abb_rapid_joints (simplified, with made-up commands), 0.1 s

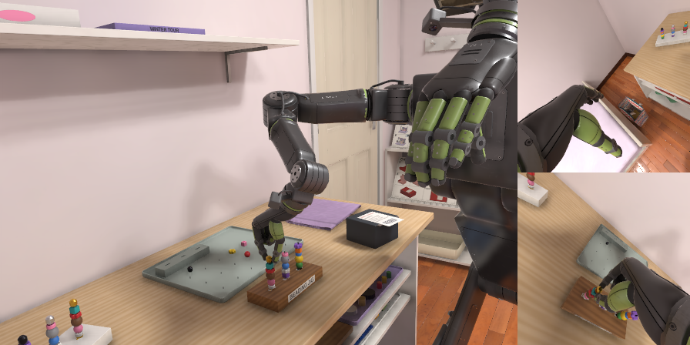R joints 93 36 -116 106 -118 95 -35, 470 -237 113, 1 0 -100, 35 -94 0, 4, tips 16 33 125, 16 59 126, 7 45 72, -10 41 64, -21 41 57. L joints 81 42 -41 105 60 -110 43, 509 228 403, 0 0 -100, -100 0 0, 96, tips 15 12 123, 21 -106 124, 4 -106 125, -13 -107 122, -28 -104 102. Torso joints 445. Base. Camera 933 502 511, -51 -83 -22, -84 53 -7
T_ROB_R: MoveAbsJ [93.2,35.7,-116.2,106.1,-117.7,95.4,-35.5], v10, fine, tool0;
T_ROB_R: g_MoveTo 4.3;
T_ROB_R: Set_thumb [15.9,32.5,124.9];
T_ROB_R: Set_index [15.7,59.0,126.2];
T_ROB_R: Set_middle [6.6,44.6,72.1];
T_ROB_R: Set_ring [-10.1,41.0,63.6];
T_ROB_R: Set_little [-21.0,40.6,57.2];
T_ROB_L: MoveAbsJ [80.7,42.2,-41.2,105.2,60.5,-109.5,43.4], v10, fine, tool0;
T_ROB_L: g_MoveTo 96.0;
T_ROB_L: Set_thumb [15.0,12.0,123.1];
T_ROB_L: Set_index [21.1,-105.6,124.2];
T_ROB_L: Set_middle [4.0,-106.2,125.3];
T_ROB_L: Set_ring [-12.6,-106.9,121.5];
T_ROB_L: Set_little [-28.2,-104.4,102.2];
Set_torso [445.4];
Set_base [0.0,0.0,0.0];

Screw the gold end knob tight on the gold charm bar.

T_ROB_R: g_MoveTo 8.7;
T_ROB_R: Set_thumb [11.9,29.5,124.9];
T_ROB_R: Set_index [18.8,62.0,126.2];
T_ROB_R: Set_middle [6.6,44.5,72.1];
T_ROB_R: Set_little [-20.6,40.6,57.3];
